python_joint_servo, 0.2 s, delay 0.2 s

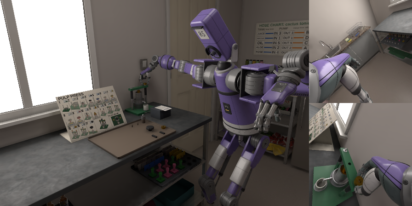R joints 119 110 -78 47 100 -68 -35, 177 -808 225, 0 0 -100, 85 -53 0, 26, tips 15 25 125, 24 67 125, 6 66 125, -10 40 66. L joints 114 114 -59 122 96 -78 16, 329 452 322, 0 0 -100, -100 -9 0, 96, tips 15 12 123, 21 -106 124, 4 -106 125, -13 -107 122. Torso joints 432. Base. Camera 980 881 611, -44 -85 -29, -88 47 -3
right.servo_j([2.072, 1.922, -1.369, 0.812, 1.743, -1.194, -0.609])
right.gripper.move(0.026)
right.move_thumb(0.015, 0.025, 0.125)
right.move_index(0.024, 0.067, 0.125)
right.move_middle(0.006, 0.066, 0.125)
right.move_ring(-0.010, 0.040, 0.066)
left.servo_j([1.984, 1.983, -1.036, 2.137, 1.684, -1.360, 0.288])
left.gripper.move(0.096)
left.move_thumb(0.015, 0.012, 0.123)
left.move_index(0.021, -0.106, 0.124)
left.move_middle(0.004, -0.106, 0.125)
left.move_ring(-0.013, -0.107, 0.122)
torso.move(0.432)
base.move(0.000, 0.000, 0.000)

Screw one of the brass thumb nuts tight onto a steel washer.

right.servo_j([1.852, 2.032, -1.381, 1.211, 1.328, -1.055, 0.511])
right.gripper.move(0.008)
right.move_thumb(0.017, 0.046, 0.118)
right.move_index(0.023, 0.057, 0.122)
right.move_middle(0.005, 0.056, 0.121)
right.move_ring(-0.010, 0.040, 0.062)
left.servo_j([1.983, 1.982, -1.038, 2.137, 1.682, -1.359, 0.288])
